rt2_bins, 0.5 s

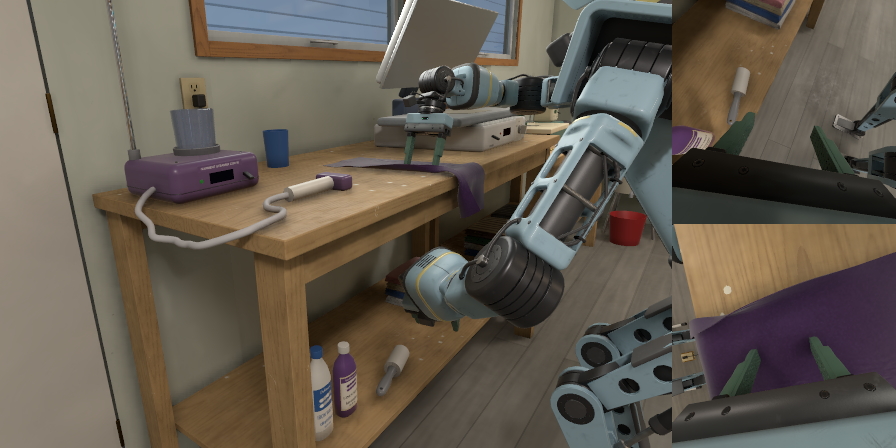R 549 -3 876, 1 35 -94, 100 0 1, 70. L 417 155 530, 14 -62 -77, -98 -20 -1, 78. Camera -20 1035 1064, 61 -74 -28, -78 -63 -4

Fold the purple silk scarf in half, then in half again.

0 130 128 128 128 128 128 94 128 128 128 128 128 128 74
